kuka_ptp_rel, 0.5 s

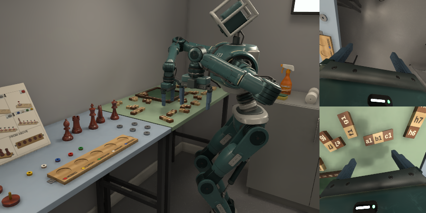R joints 103 24 -113 111 -85 70 -71, 388 -64 867, 0 -1 -100, 43 90 0, 103. L joints 116 102 -92 125 -80 113 -95, 266 439 1013, 0 1 -100, -86 50 0, 110. Torso joints 347. Base. Camera 353 1590 1373, 5 -95 -31, -100 -6 2

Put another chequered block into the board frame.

R: PTP_REL {A1 -1.23, A2 -6.42, A3 0.67, A4 -0.19, A5 -0.96, A6 -0.76, A7 6.24}
L: PTP_REL {A1 0.02, A2 -0.01, A3 0.04, A4 -0.05, A5 0.03, A6 0.06, A7 -0.03}
